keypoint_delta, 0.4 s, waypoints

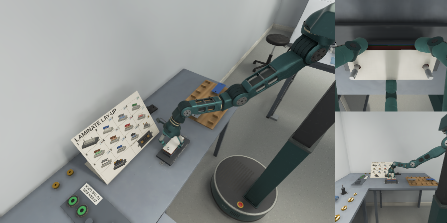R 15 876 611, 0 100 0, 92 0 39, 77, tips 0 -45 153, 40 23 153, -43 25 153. Base. Camera 934, -1 72 69, 100 1 0

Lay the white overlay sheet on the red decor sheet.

R499508500514500506487500494t500501500i498499500m504498500 B500500500
